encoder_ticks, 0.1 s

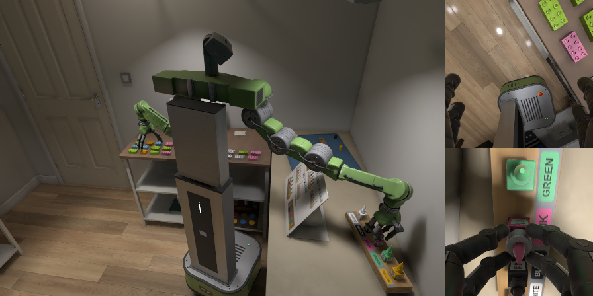R joints 97 52 16 22 145 110 -76, 5 -801 100, 0 0 -100, -55 83 0, 17, tips 19 -17 146, 18 15 145, -18 15 146, -18 -17 146. L joints 91 -36 89 64 69 -158 141, 76 543 162, 0 0 -100, 96 -30 0, 126, tips 18 74 147, 18 -74 147, -18 -74 147, -18 74 147. Torso joints 711. Base. Camera -972 -648 1061, 72 44 -54, 49 -87 -5
3154,2642,2234,2297,3694,3301,1179,17,19,-17,146,18,15,145,-18,15,146,-18,-17,146,3080,1637,3061,2771,2829,254,3648,126,18,74,147,18,-74,147,-18,-74,147,-18,74,147,711,0,0,2048

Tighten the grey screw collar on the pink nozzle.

3152,2632,2258,2278,3695,3290,988,13,19,-14,147,18,14,146,-18,12,147,-18,-14,147,3080,1637,3061,2771,2829,254,3648,126,18,74,147,18,-74,147,-18,-74,147,-18,74,147,711,0,0,2048
